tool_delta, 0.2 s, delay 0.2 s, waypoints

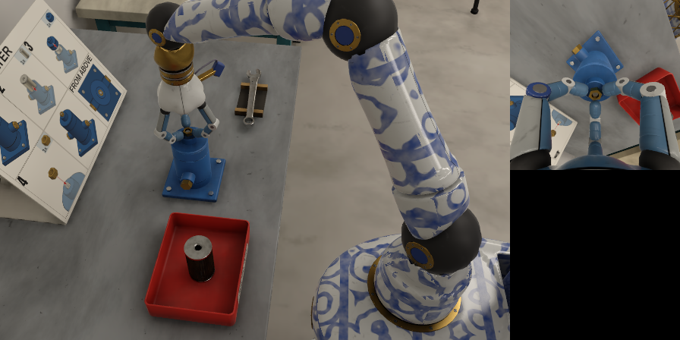R -137 716 707, 2 100 2, 21 1 -98, 24, tips 0 -20 132, 18 10 133, -17 10 132. Base. Camera 861, 0 76 65, 100 0 0

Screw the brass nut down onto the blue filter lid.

R500500500500500479487t500505500i493496500m506496501 B500500500
